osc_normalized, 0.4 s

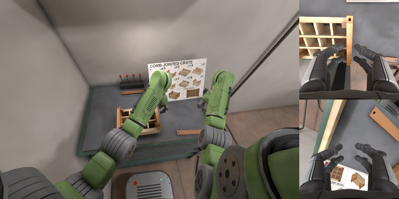R 491 -412 121, 0 1 -100, -52 85 1, 30, tips 18 -23 146, 18 23 146, -18 23 147, -18 -23 146. L 473 -95 165, 1 1 -100, 3 -100 -1, 24, tips 18 20 147, 18 -20 146, -18 -20 147, -18 20 146. Base. Head -6 54. Camera 106 -10 791, 58 -6 -81, -11 -99 0

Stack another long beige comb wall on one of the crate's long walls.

[0.010, -0.267, -0.082, 0.004, -0.003, -0.428, 0.52, 0.000, 0.000, 0.000, 0.000, 0.000, 0.000, 0.000, 0.000, 0.000, 0.000, 0.000, 0.000, 0.000, 0.000, 0.000, 0.000, 0.000, 0.000, 0.62, 0.000, 0.000, 0.000, 0.000, 0.000, 0.000, 0.000, 0.000, 0.000, 0.000, 0.000, 0.000, 0.000, 0.000, 0.000, 0.000, 0.000]
